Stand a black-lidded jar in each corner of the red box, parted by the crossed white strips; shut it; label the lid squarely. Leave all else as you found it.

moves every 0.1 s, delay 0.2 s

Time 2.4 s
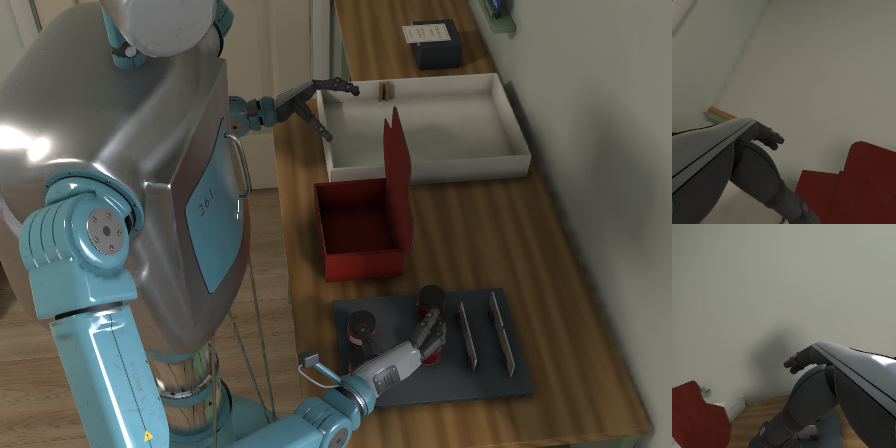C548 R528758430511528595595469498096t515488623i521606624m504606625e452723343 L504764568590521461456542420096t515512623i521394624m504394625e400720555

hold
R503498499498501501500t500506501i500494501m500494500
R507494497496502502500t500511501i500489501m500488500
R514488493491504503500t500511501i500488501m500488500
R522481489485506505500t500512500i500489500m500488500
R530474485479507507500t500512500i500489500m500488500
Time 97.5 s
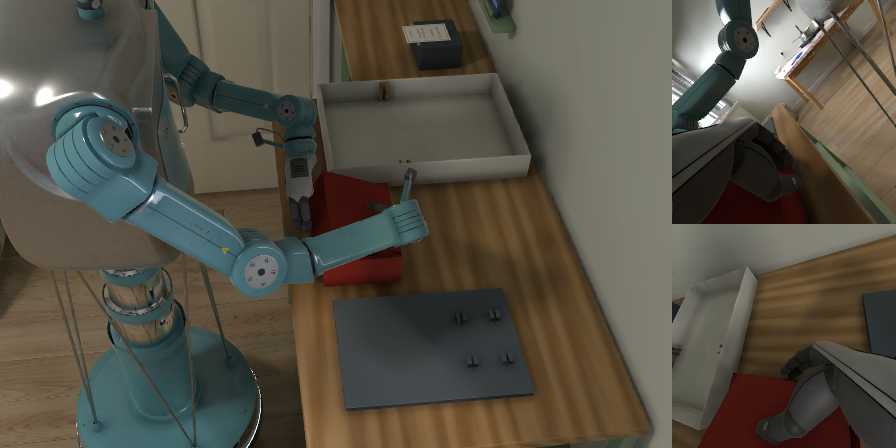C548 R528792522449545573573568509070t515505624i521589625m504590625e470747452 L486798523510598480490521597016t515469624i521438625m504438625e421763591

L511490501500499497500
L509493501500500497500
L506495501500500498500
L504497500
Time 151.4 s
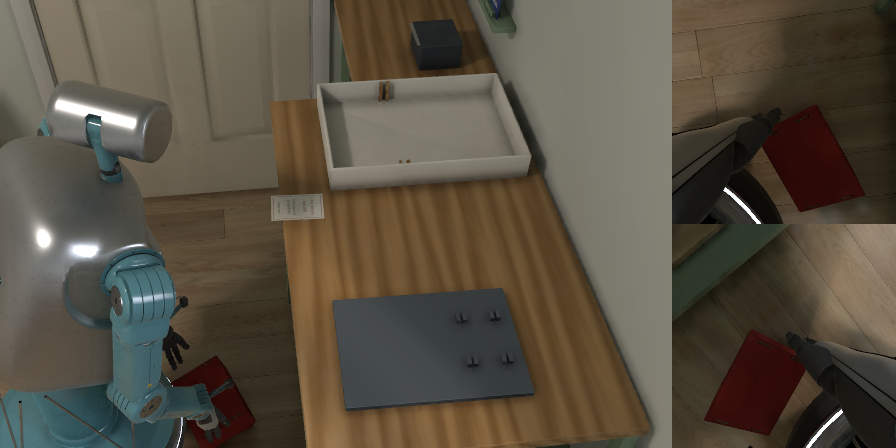C548 R420968518479551583517586451030t556604575i527644596m505653602e404860459 L404968544562552441535415460029t555396574i526357597m504347602e345860561

R498513502 L501513498
R499514503500500501500 L501514497
R497512505 L502512495499500500500
R499510502 L501510498
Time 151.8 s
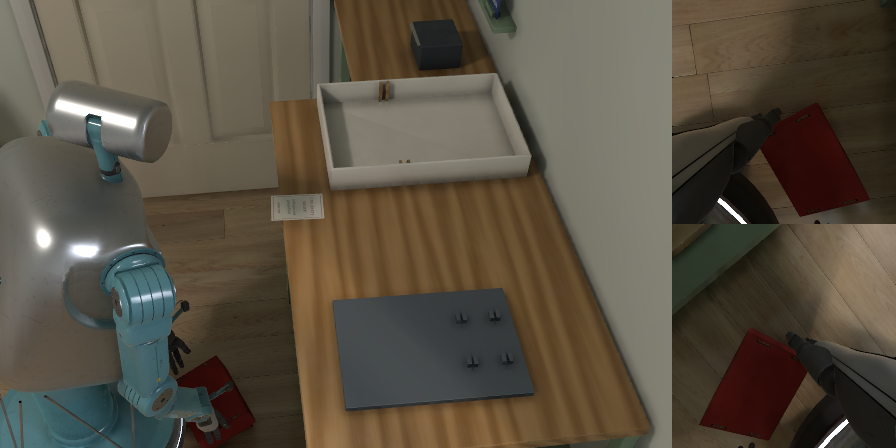C548 R419972519479551583516586452030t556604575i527644596m505653602e410861465 L405973543562552441535415461029t555396574i526357597m504347602e353861563

R499507501 L501507499500500501500
R500504501e513499516 L502504498
R498502503e509498512 L502501497
R498500504e505499509 L502500496
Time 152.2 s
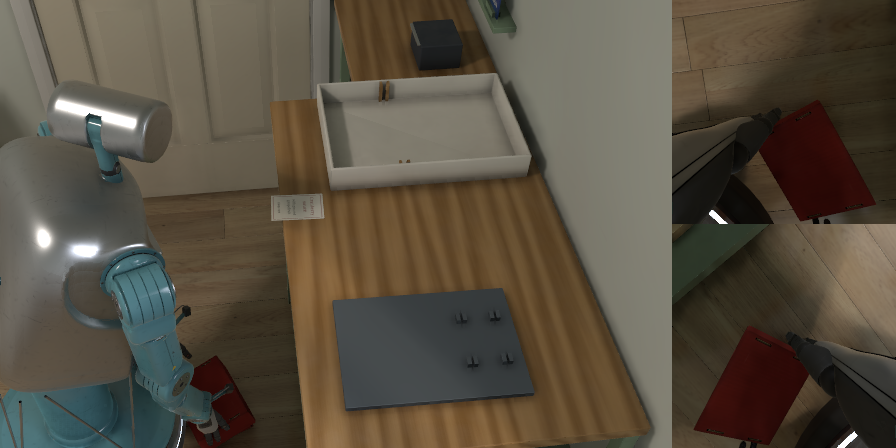C548 R419975520478551583516586451030t556604575i527644596m505653602e416861472 L405976542562552441535415461029t555396574i526357597m504347602e362861563

R498500504e503499508 L502500496
R498500503501500500500e503499508 L502500497499500499500e507499500
R499500502e503499506 L501500498e506500501
R499499502e502499504 L501500498e505499501
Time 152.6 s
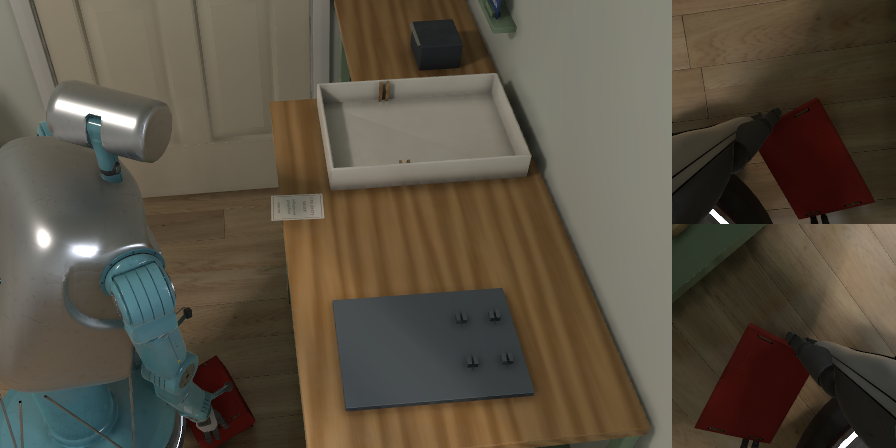C548 R418976521478551583516586452030t556604575i527644596m505653602e418861476 L406976541562552441535414462030t555396574i526357597m505346601e364861563

Re502499502 Le502499501
L501499499m499502503
hold
R500500500 Lm499503504
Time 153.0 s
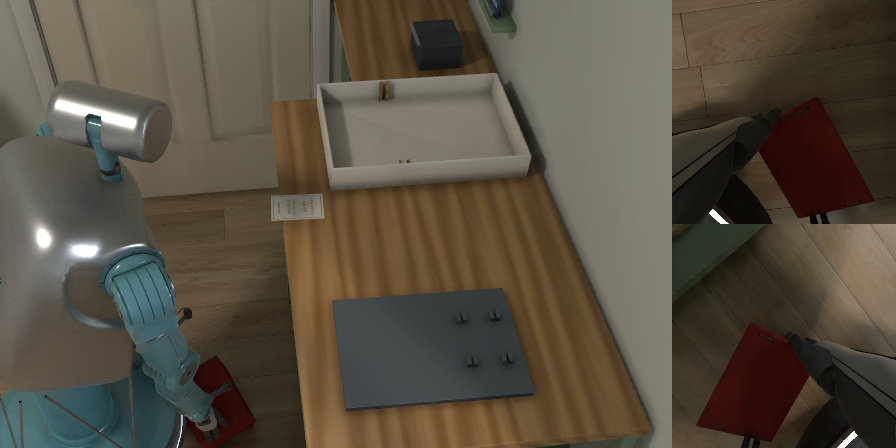C548 R418975522478551584516586452030t556604575i527644596m505654601e418860477 L406976540562552441535415461030t555396574i526357597m505345600e366861563

hold
Rm499498502 Lm499504504
Lm499505505
Lm499506507
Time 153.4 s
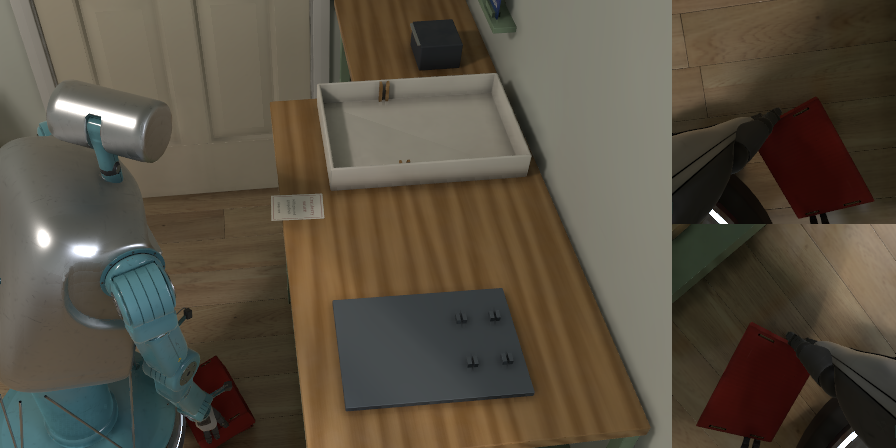C548 R418976522478551583516586452030t556604575i527644596m505654601e418860477 L406976541562552441535415461030t555396574i526357597m505345600e366861563

Rm500498502 Lm499510510
Lm499512512
Rm500498503 Lm498512512
Lm498513512
Rm498497505 Lm498511510
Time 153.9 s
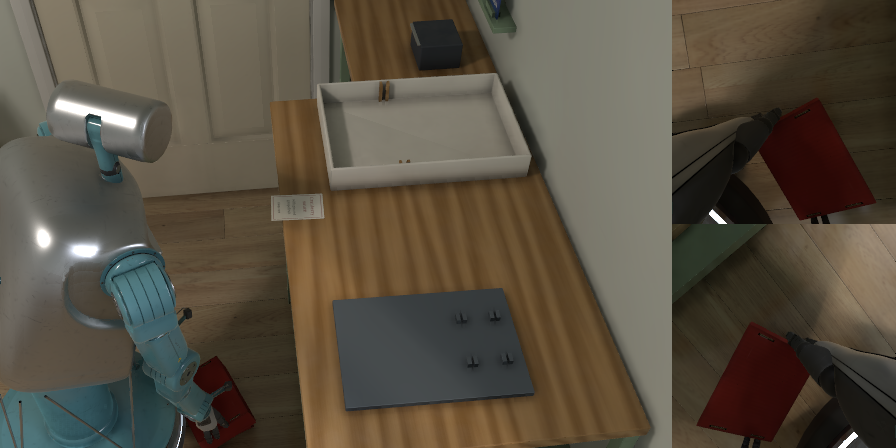C548 R418976521478551583516586452031t556604575i527644596m505655600e418860477 L406976541562552441535415461028t555396574i526357597m504349605e366861563

Rm498496505 Lm499508507
Lm500505504
Rm497495505 Lm501503502
Lm501502501
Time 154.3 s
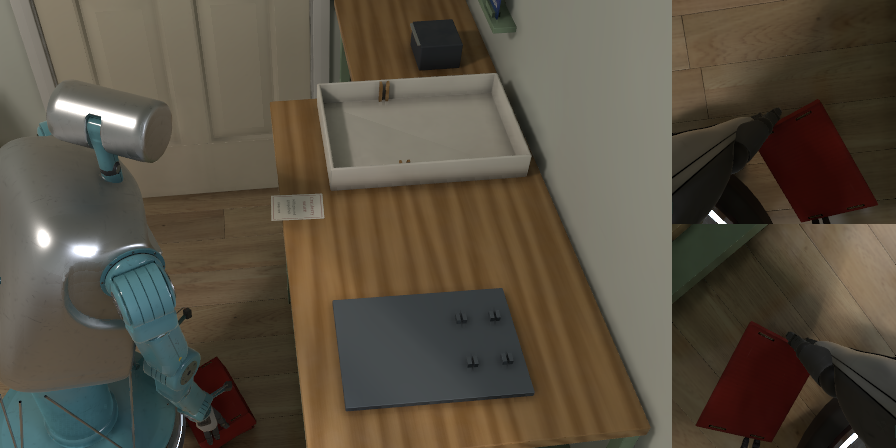C548 R418976521478552583517586451031t556604575i527644596m505655600e418860477 L406976541561552441535415461027t555396574i526357597m504350606e366861563

Lm501504503
Lm501505504
Rm499493507 Lm500506506
Rm499488512 Lm500508508
Rm498487513 Lm499505507
Rm497487512
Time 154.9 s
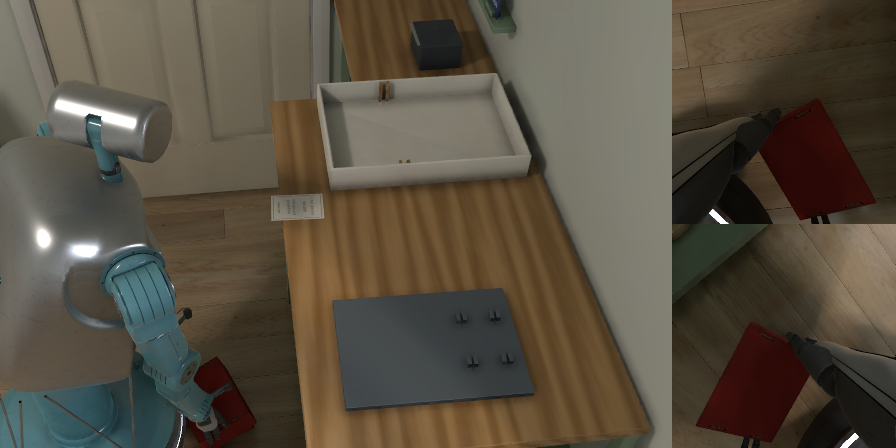C548 R418976521478552583517586451030t556604575i527644596m505654601e418860477 L406976541562552441535414462028t555396574i526357597m505349604e366861563

Rm497487512 Lm498507507
Rm496486512 Lm497504504
Lm496499498
Lm496497495
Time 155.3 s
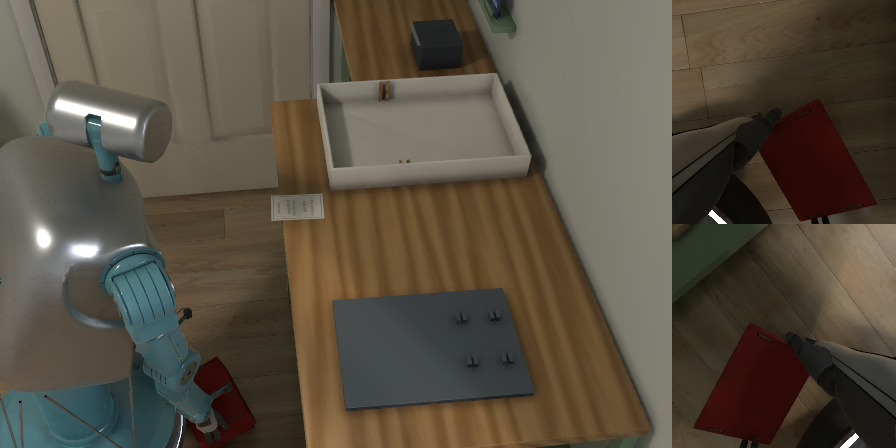C548 R418976520479552583517585451029t556604575i527644596m504651604e418860477 L406976541561553441535415461027t555396574i526357597m505350606e366861563

Rm499488510 Lm496497495
Rm501490509 Lm497502501
Rm503493507 Lm499509510
Rm504495506 Lm500512513
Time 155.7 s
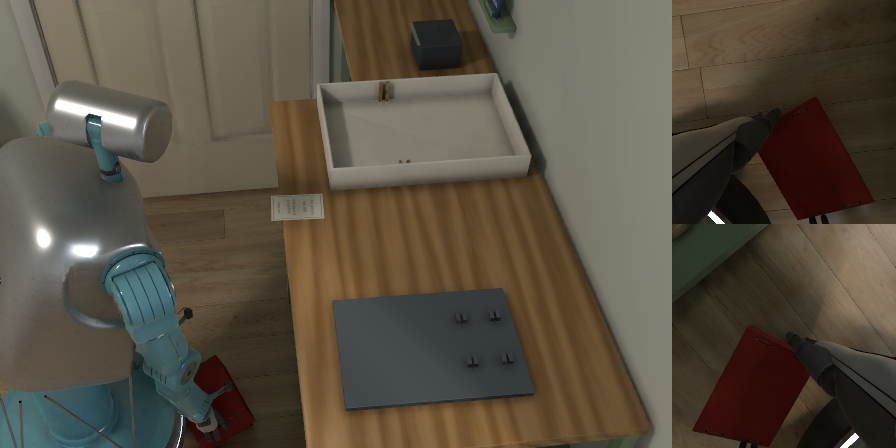C548 R418976521478552583517585451027t556604575i527644596m502647608e418860477 L406976541562552441535415461031t555396574i527356596m503344597e366861563

Rm503497504 Lm501511512
Rm500496503 Lm501511512
Rm497500499 Lm501511511
Rm494504494 Lm500512512
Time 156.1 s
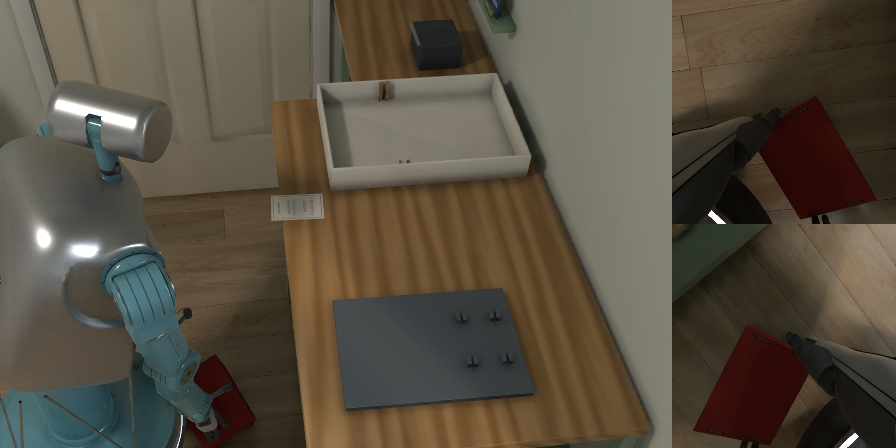C548 R418976521478551583517586451028t556604575i527644596m507650607e418860477 L406976541561553441535415461029t555396574i527357596m504347602e366861563

Rm491502497 Lm499514512 B500500502
Rm490497502 Lm498513511 B500500504
Rm492490510 Lm497511509 B500500506
Rm494487513 Lm496508507 B500500507
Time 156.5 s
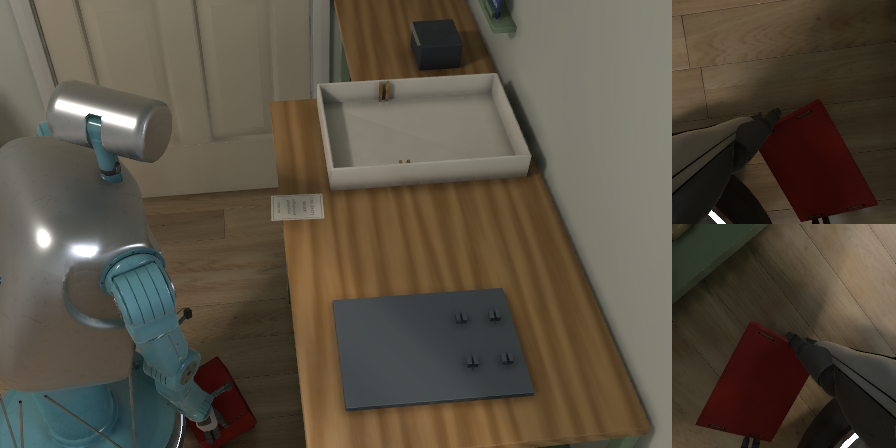C548 R418976522478551583517586451031t556604575i527644596m503656598e418860477 L406976541562552441535415461026t555396574i527357596m505352608e366861563

R497499502501501502500m498488512 Lm495505504 B500500509
R498498504m502488512 Lm495503503 B500500511
Rm507488512 Lm496502501 B500500512
Rm510489511 Lm497502501 B500500513
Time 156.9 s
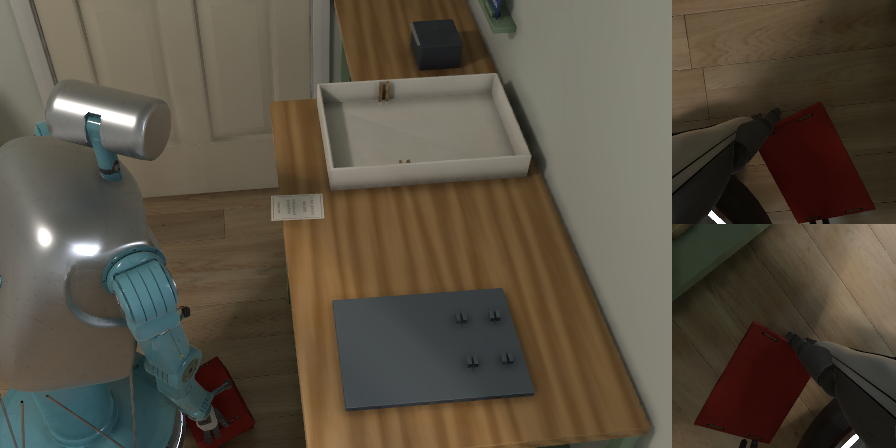C548 R417976522476552582518585451030t556604575i526644596m500653601e419860480 L405976543563552443536415462027t555396574i527357596m504352607e363861563

Rm509490510 Lm499503502 B500500515
Rm504491509 Lm500504504 B500500516
Rm496491509 Lm501506507 B500500516
Rm488490510 Lm501507508 B500500517
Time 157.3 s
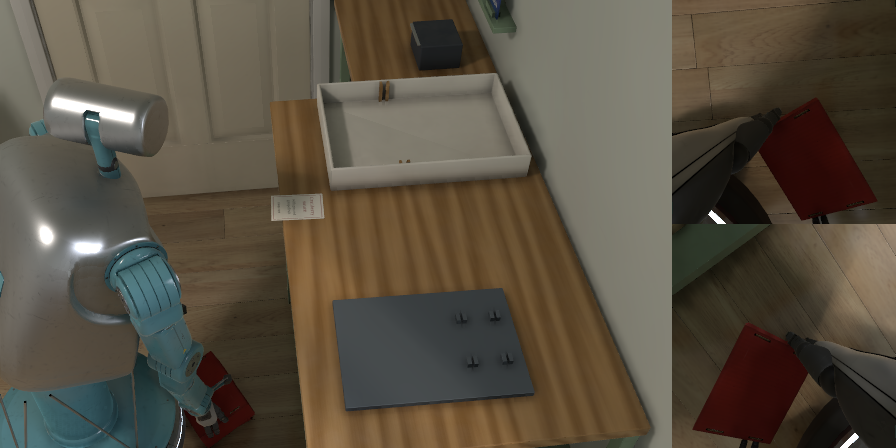C548 R416976526473552581520585452029t556604575i526644596m512651604e420860483 L403976545566552445537415463028t555396574i527357596m503349603e360861564

Rm488489511 Lm501507508 B500500517
Rm488487511 Lm499509509 B500500517
R497498504m489487511 Lm496510508 B500500517
Rm492489509 Lm493506505 B500500517
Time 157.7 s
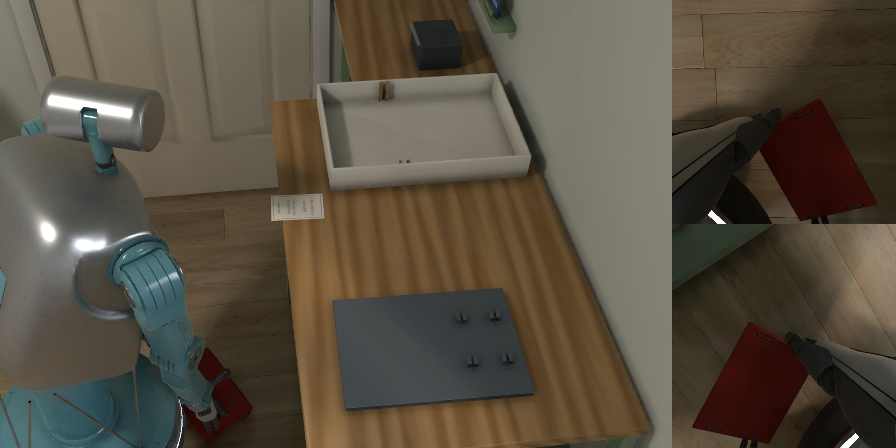C548 R414976529469552579522585453029t556604575i526644596m503651604e420860486 L400976548568552449539415465027t555396574i527357596m507350606e357861564

Rm499490509 Lm490504502 B500500517
Rm507491509 Lm488505503 B500500516
Rm513491508 Lm489506504 B500500514
Rm512491508 Lm493507507 B500500513
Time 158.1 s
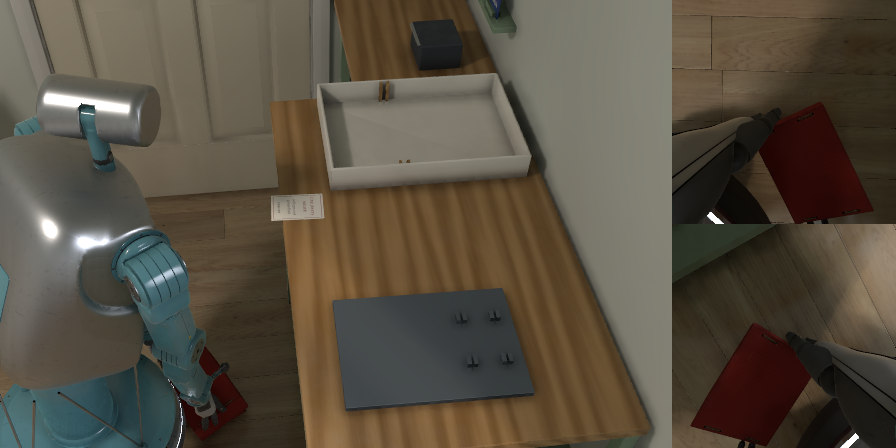C548 R412976532465553577525585453029t556604575i526644596m497651605e420860490 L397976550571553453541415467028t555396574i527357596m503349604e353861565

Rm511491507 Lm500509509 B500500512
Rm503490509 Lm507508509 B500500511
Rm493489510 Lm512509509 B500500509
Rm488488511 Lm512509509 B500500507
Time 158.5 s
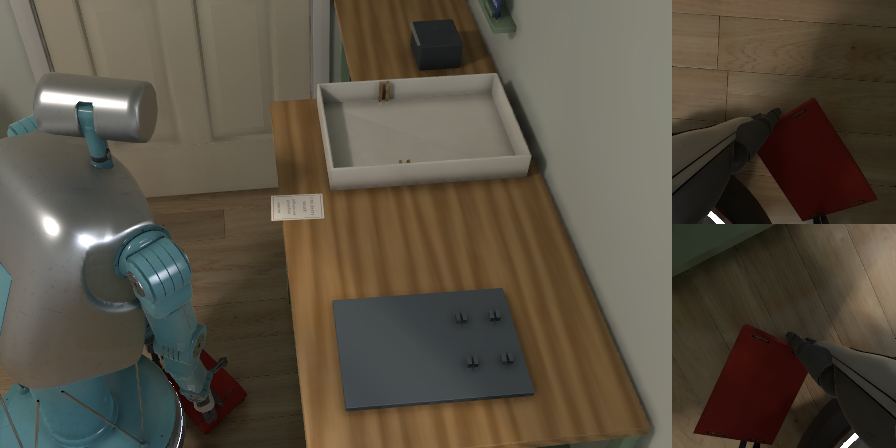C548 R410976535462552576526585455029t556604575i527644596m514651604e420860493 L394976552572552455542415469027t555396574i527357596m499350605e351861565

Rm488487512 Lm511510508 B500500505
Rm488487511 Lm505509508 B500500503
Rm488487510 Lm496506505
Rm491488509 Lm487504504 B500500502
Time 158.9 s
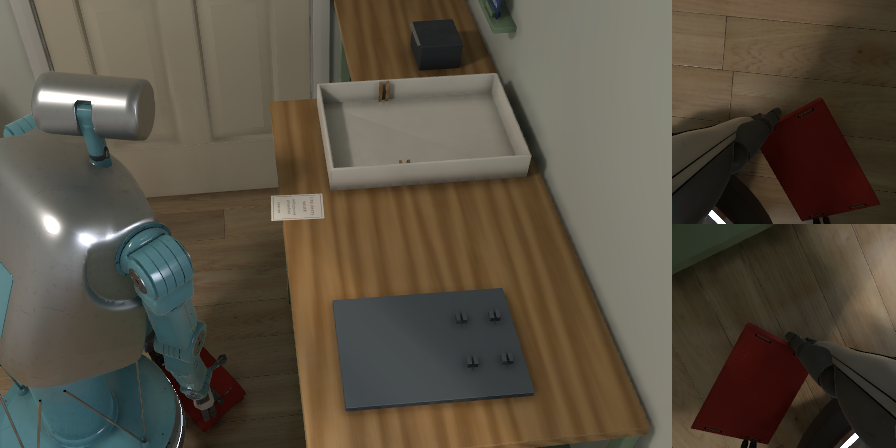C548 R410976536460552576527585456028t556604575i527644596m504649606e420860494 L393977553573553457544415470027t555396574i527357596m514351606e350861565

Rm497489509 Lm487503503 B500500504
Rm505491508 Lm487506505 B500500507
Rm512492507 Lm488508507 B500500510
Rm512492507 Lm488512510 B500500513
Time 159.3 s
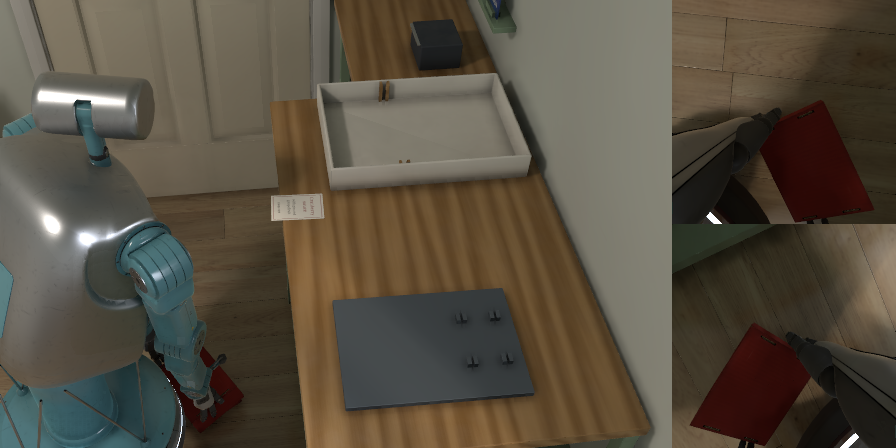C548 R409976536459552575528585456027t556604575i527644596m497648607e420860494 L393976554574553458543415469029t555396574i527357596m507348603e349861565

Rm512492506 Lm491512511 B500500515
Rm504492507 Lm496511510 B500500516
Rm494492508 Lm504510510 B500500516
Rm487491510 Lm511510510 B500500516
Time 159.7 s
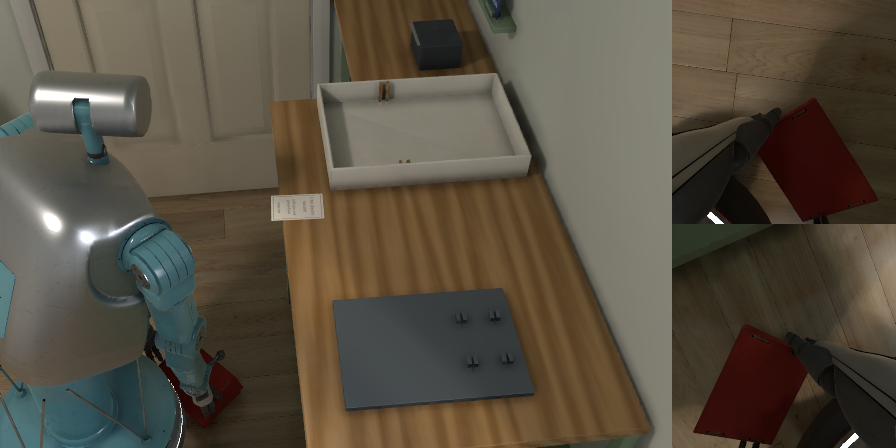C548 R407976539456552573529585457028t556604575i527644596m515650605e420860498 L390976555575553460544415471027t555396574i527357596m497350605e345861565

Rm488490510 Lm512510509 B500500515
Rm488487512 Lm512510508 B500500513
Rm488488510 Lm506507505 B500500510
Rm489489509 Lm496504504 B500500508
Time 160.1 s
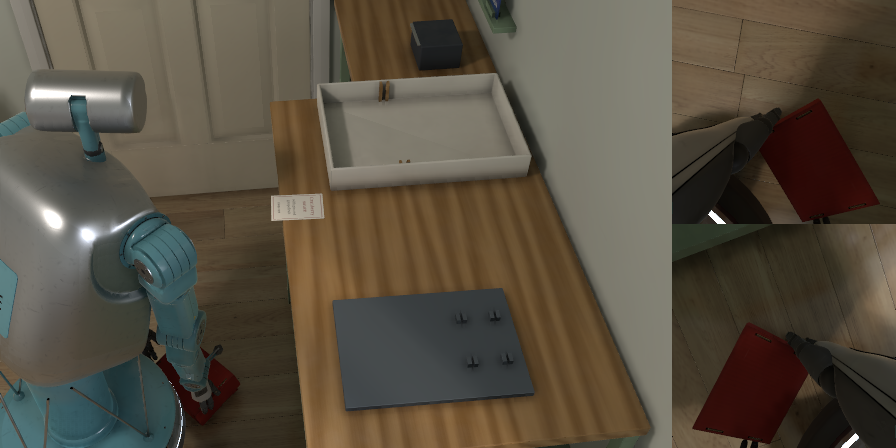C548 R405976541453552571532585458029t556604575i527644596m505651605e420860501 L387976557577553464546415474027t555396574i527357596m510352607e342861565

Rm494491507 Lm487504503 B500500505
Rm502493506 Lm487505504
Rm511494506 Lm487507506
Rm513493507 Lm488510509
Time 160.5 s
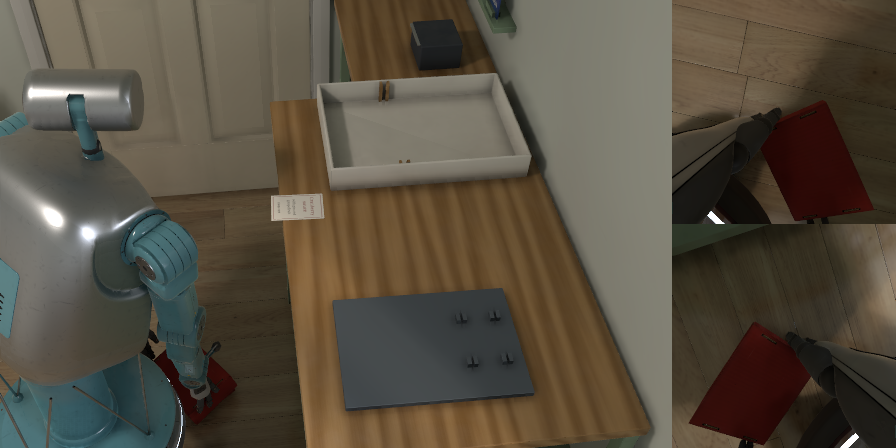C548 R404976543452552570533585459028t556604575i527644596m496650605e420860502 L386976558578552466546415475028t555396574i527357596m509348603e341861565

Rm512491508 Lm488508508
Rm508490508 Lm493506507
Rm500490509 Lm500506507
Rm490489510 Lm508509510
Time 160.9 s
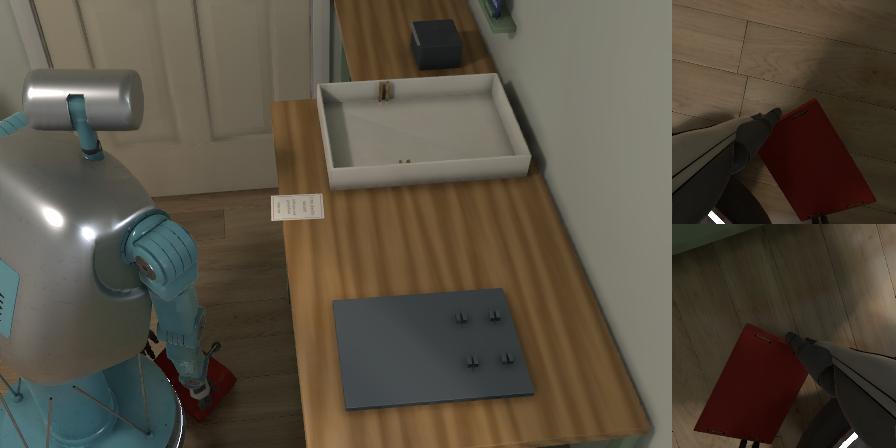C548 R404976543452552570532585459029t556604575i527644596m513651604e420860502 L386976558578552465546415475028t555396574i527357596m497349604e341861565

Rm488489510 Lm513510509
Rm488488511 Lm513507506
Rm488488510 Lm512504502
Rm488489509 Lm505505503
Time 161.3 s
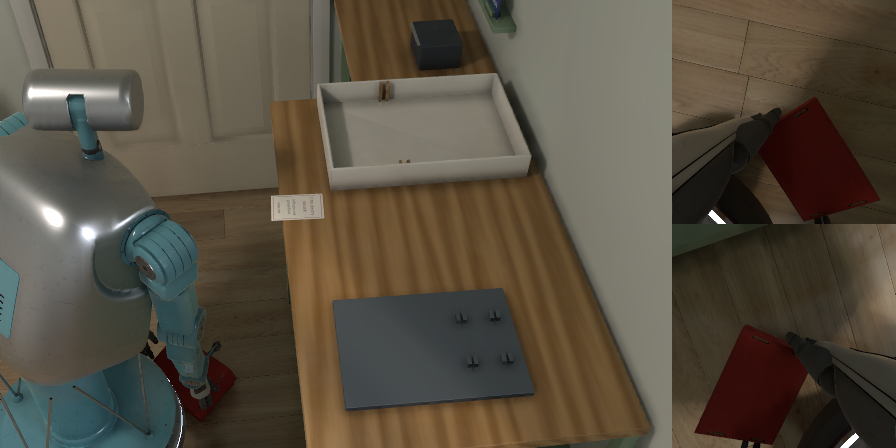C548 R404976543452552571532585459028t556604575i527644596m505649606e420860502 L385977558577553466547415475028t555396574i527357596m509349605e342861565

Rm492491507 Lm495507507
Rm499494505 Lm487512512
Rm508496504 Lm487511512
Rm513497503 Lm488511511
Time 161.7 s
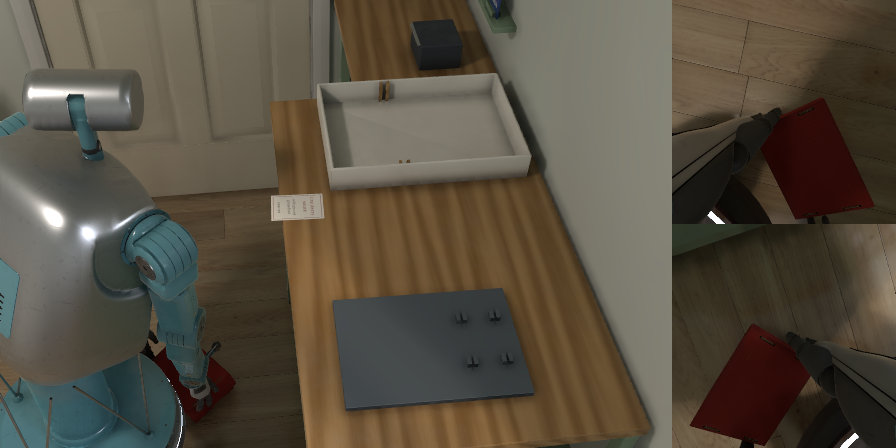C548 R404976543451552571532586460027t556604575i527644596m496647608e420860502 L386976558578553466547415475029t555396574i527357596m513347601e341861565

Rm513496504 Lm488512510
Rm512494505 Lm490513511
Rm506492507 Lm494513511
Rm496490509 Lm503511510
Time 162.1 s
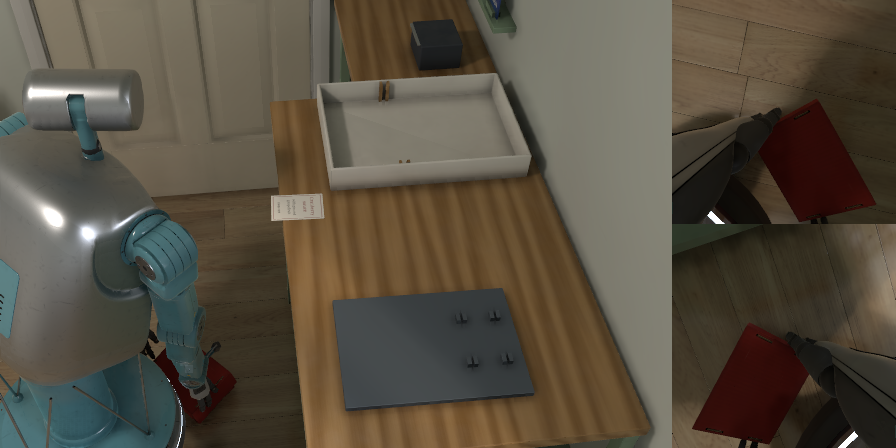C548 R404976542452552570532585459029t556604575i527644596m510652604e420860502 L386976558578552465546415475027t555396574i527357596m499350605e341861564

Rm487488512 Lm510510509
Rm488488512 Lm512509509
Rm488488511 Lm512509508
Rm488488510 Lm508510508
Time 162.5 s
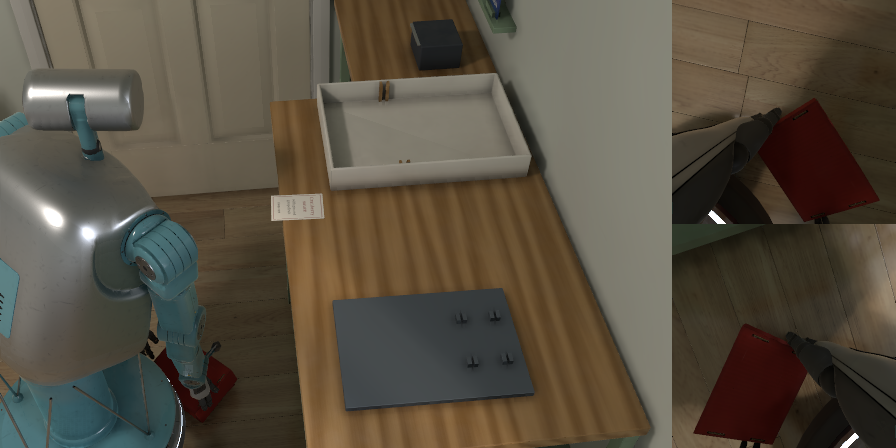C548 R404976543452552570533585459028t556604575i527644596m509650605e420860502 L385976558578553465546415475027t555396574i527357596m504351606e341861565

Rm488490508 Lm500508507
Rm492492506 Lm490507507
Rm498494505 Lm487507507
Rm506496504 Lm487508507
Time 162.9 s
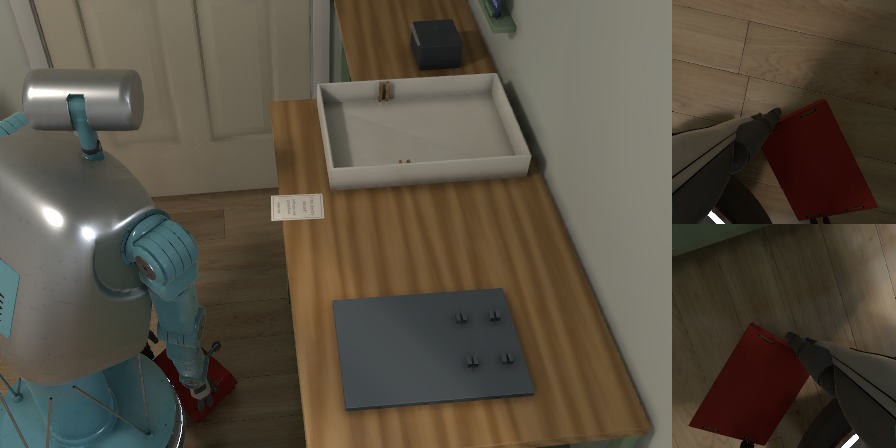C548 R404976543452552570533585459028t556604575i527644596m498649607e420860502 L386976558578553466546415475028t555396574i527357596m514350605e341861565

Rm512496504 Lm488509507
Rm513495504 Lm488510508
Rm512493506 Lm491512510
Rm506490508 Lm498511510
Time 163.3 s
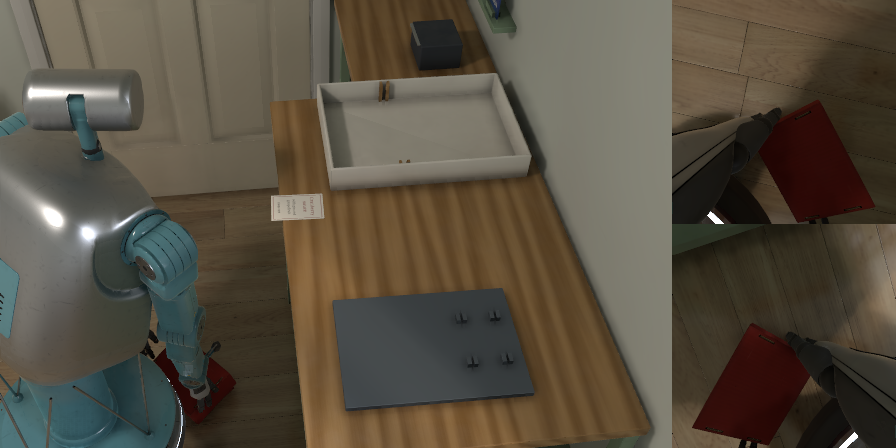C548 R404976542452552570532585459029t556604575i527644596m506652604e420860502 L386976558578553466546415475028t555396574i527357596m501350604e341861565

Rm497488511 Lm506509509
Rm487488511 Lm512509509
Rm488491510 Lm512509509
Rm488492508 Lm512510508
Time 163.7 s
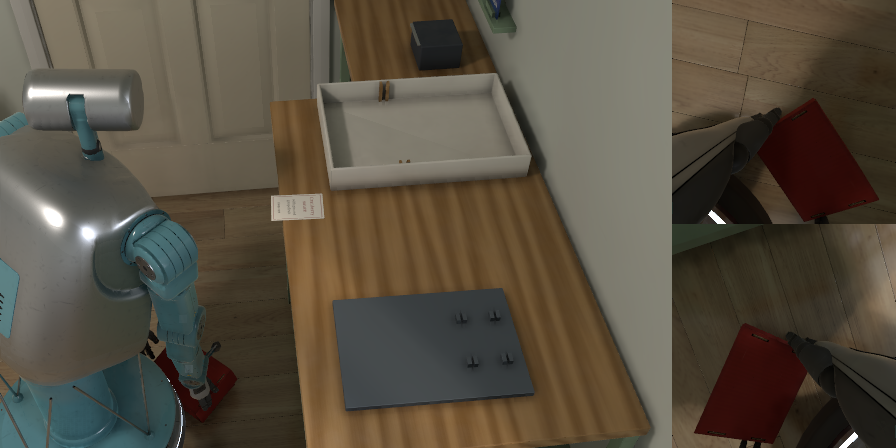C548 R404976543452552570532585459028t556604575i527644596m513650604e420860502 L386976557578552465546415475027t555396574i527357596m501350606e341861564

Rm488492508 Lm507510508
Rm488490509 Lm498508507
Rm492489509 Lm488508507
Rm498492507 Lm487507507
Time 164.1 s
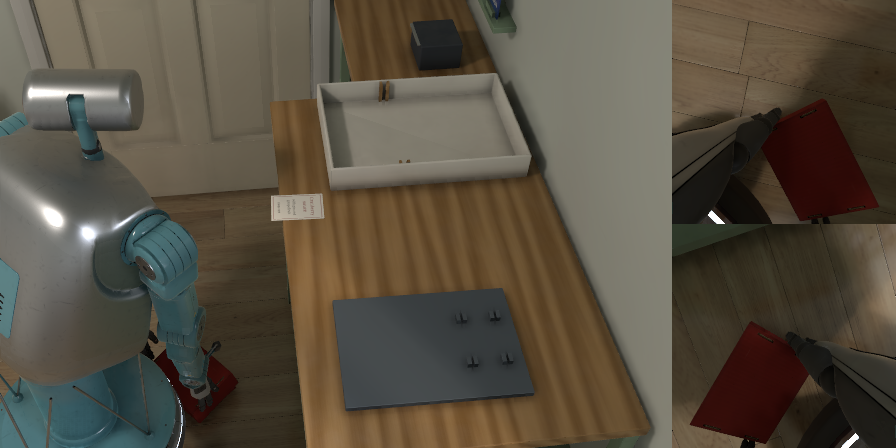C548 R404976543452552570533585459029t556604575i527644596m500651605e420860502 L386976558578553466546415475027t555396574i527357596m515351606e341861565

Rm505495505 Lm488509508
Rm511495504 Lm488511509
Rm513496503 Lm488512510
Rm512494504 Lm491512510
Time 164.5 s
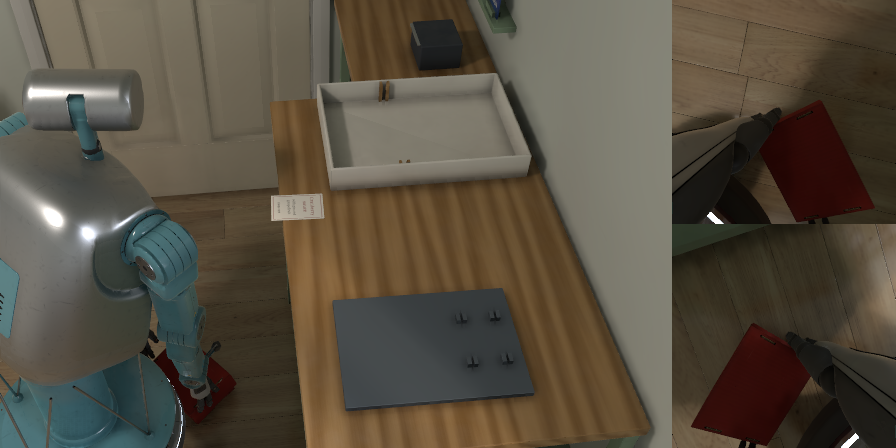C548 R404976542452552570532585459029t556604575i527644596m503651604e420860502 L386976558578553466546415474027t555396574i527357596m503350605e341861565

Rm507491508 Lm498511510
Rm497489511 Lm506509509
Rm487490511 Lm512508507
Lm512506505
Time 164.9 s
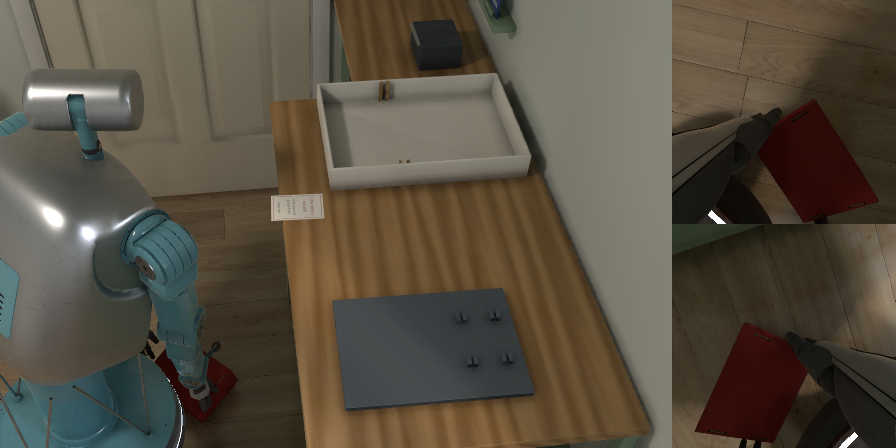C548 R404976543452552570532585459029t556604575i527644596m515652601e420860502 L386976558578552465546415475026t555396574i527357596m497352607e341861564

Rm488491510 Lm512505503
Rm488489510 Lm506505503
Rm489488510 Lm498505504
Rm492491507 Lm487507507
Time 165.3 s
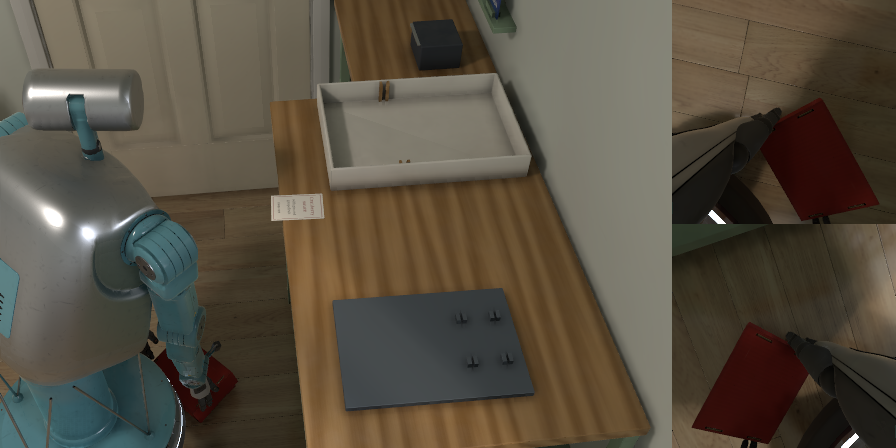C548 R404976543452552570532585459028t556604575i527644597m502650606e420860502 L386976557578553466546415475028t555396574i527357596m514349604e341861564

Rm499494505 Lm487509510
Rm508496504 Lm487508509
Rm513496504 Lm488508508
Rm513495504 Lm488510509
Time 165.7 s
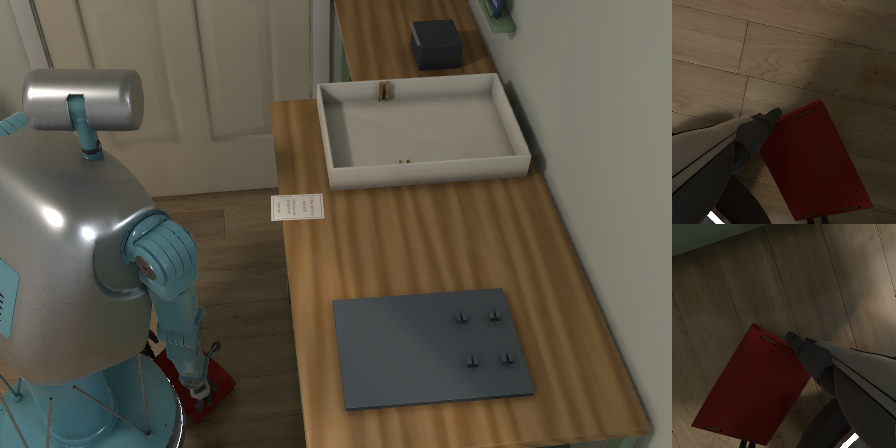C548 R404976543451552570532585459028t556604575i527644597m497650605e420860502 L386976558578553466546415475028t555396574i527357596m506348603e341861565

Rm512493505 Lm491512510
Rm505491508 Lm498512511
Rm495488511 Lm506511510
Rm487490511 Lm512509508
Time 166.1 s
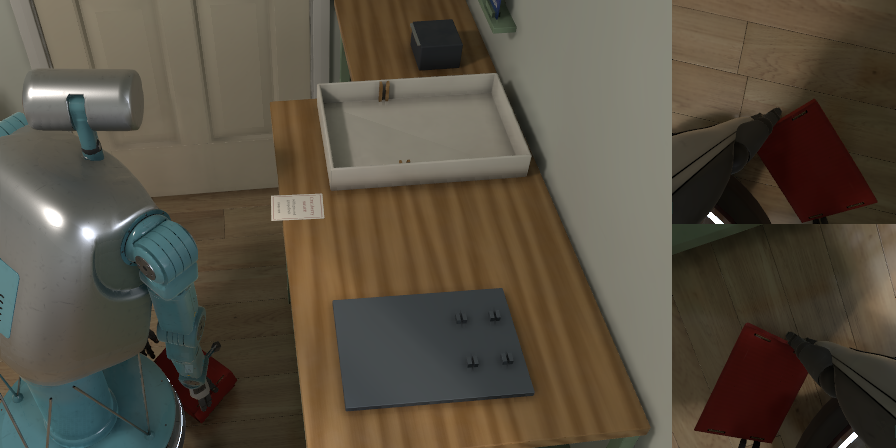C548 R404976543452552570532585459029t556604575i527644597m514652602e420860502 L386976558578553465546415475027t555396574i527357596m496351606e341861565

R498498503 Lm512506505
Rm488491509 L505497499m512505503
R498498504501501502500m488489510 L506497500499499498500m507504503
R499498505501502502500m489488510 L506497502499498498500m498505504
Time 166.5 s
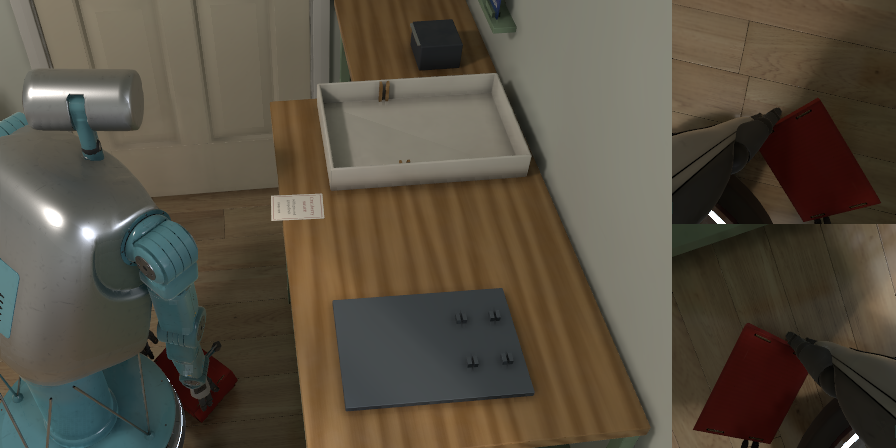C548 R404976543452552570532585459029t556604575i527644597m506651605e420860502 L386976558578553466547415475027t555396574i527357596m509350606e341861565

R501497505502503501500m493488509 L506497502499498498500m488507507
R502497506502503501500m501491507 L506497503499497498500m487511511
R502497507501503502500m509493506e501501495 L506497502m488511511
R501497508501503502500m512493506e501501497 L506497502498497499500m488511510
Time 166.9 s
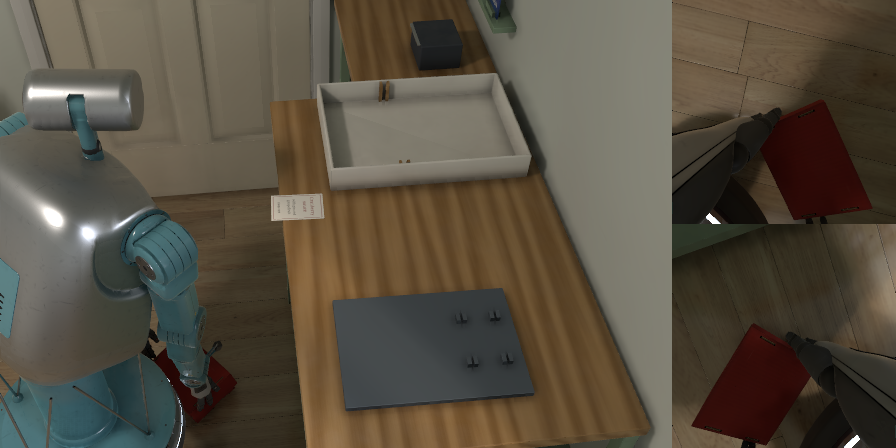C548 R405976543453551572532586459027t556604575i527644597m496648607e420860501 L387976559579552467546415476029t555396574i527357596m509347602e341861565

R501497508m512491508e501500498 L506497502498497499500m489511510
R502497508502503501500m509489510e501500499 L506497503499497499500m493511510
R502497508m500490510e502500499 L506498503499497499500m499511510
R501497507501503502500m489490510e502500499 L506498502499497498500m507510509
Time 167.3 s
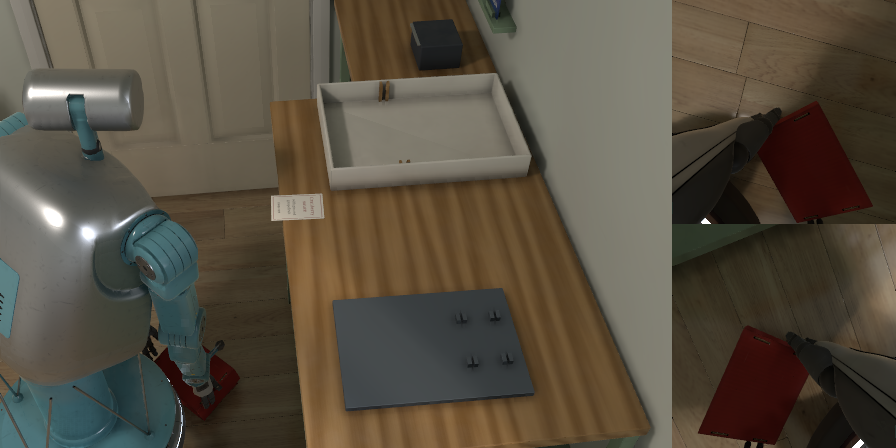C548 R407975545455551573530586458029t556604575i527644597m513651604e420860501 L388976561580552470547415478027t555396574i527357596m497350606e342861566

R500498506501502502500m487488511e502500499 L506497501m512507507
R499498505m488487511e501500498 L506497500499498498500m512506505
R498498504501501501500m488487511e500500498 L505497500m511505503
Rm488487510 Lm503504503
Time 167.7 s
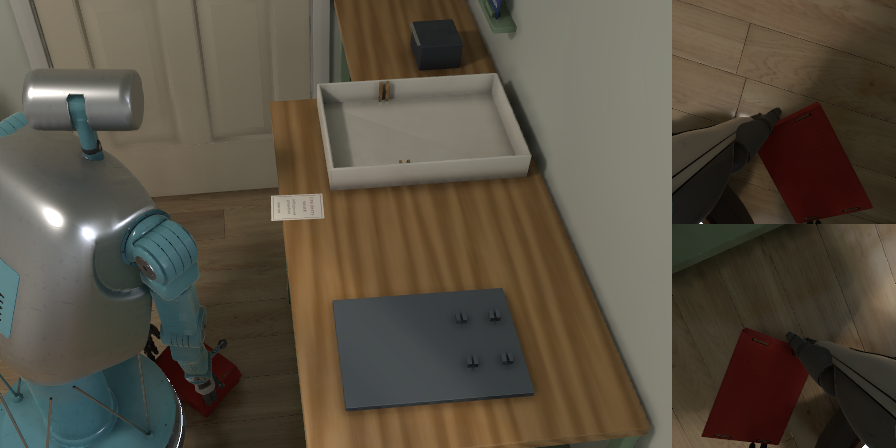C548 R409975547457551575529586458028t556604575i527644597m505649606e421861501 L389976563581552472547415479028t555396574i527357596m510349605e342861566

Rm491489509 Lm493506506
Rm498492506 Lm487510510
Rm506495504 Lm487513512
Rm512496503 Lm488513512
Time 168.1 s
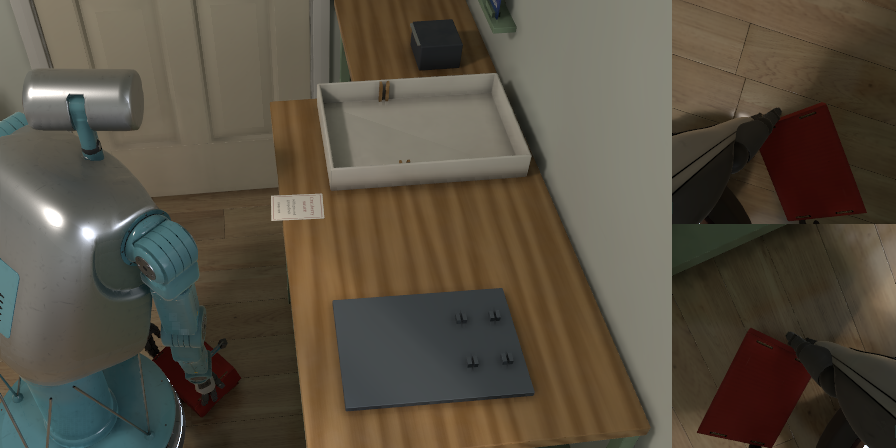C548 R409975547458551575529586458027t556604575i527644597m496647608e421860501 L389975563581552472547415479029t555396574i527357596m512347601e342861566

Rm512496504 Lm488512510
Rm511494505 Lm489510509
Rm503492508 Lm494508508
Rm493490511 Lm502506507
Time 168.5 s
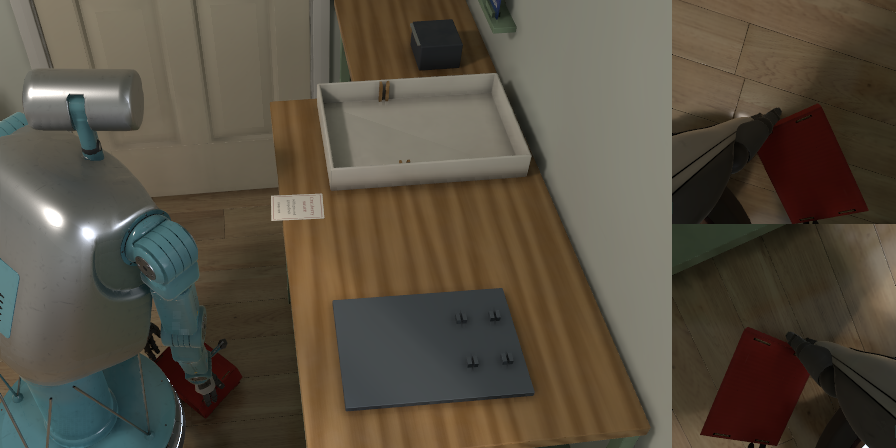C548 R409975547458551575529586457029t556604575i527644597m512652603e421860501 L390975563581551472547414479027t555396574i527357596m499351606e342861566

Rm487489511 Lm510506506
Rm487487512 Lm513506506
Rm488487511 Lm512505504
Rm488487510 Lm508505504
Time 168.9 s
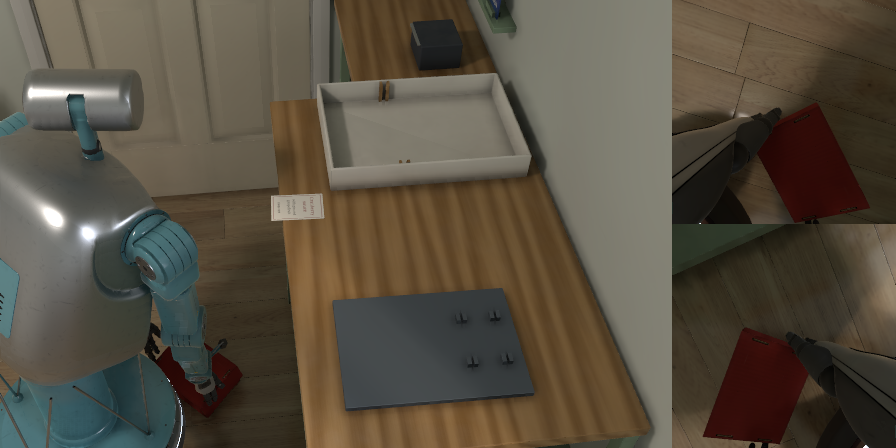C548 R409975547458551575529586458028t556604575i527644597m507651605e421860501 L389975563581552472547414479028t555396574i527357596m504349605e342861566

Rm491488509 Lm499504504
R498498503m497491507 Lm489506506
Rm506494506 Lm487508508
Rm512496504 Lm487511511
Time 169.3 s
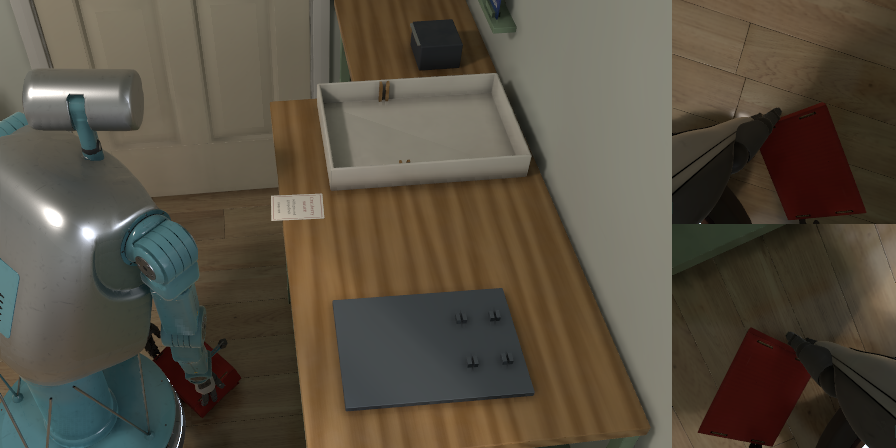C548 R409975547458551575529586458027t556604575i527644597m496647608e421861501 L389975563581552472547414479029t555396574i527357596m514347601e342861566

Rm512497503 Lm488514512
Rm512496502 Lm488514512
Rm506496504 Lm492513511
Rm496494506 Lm499511510
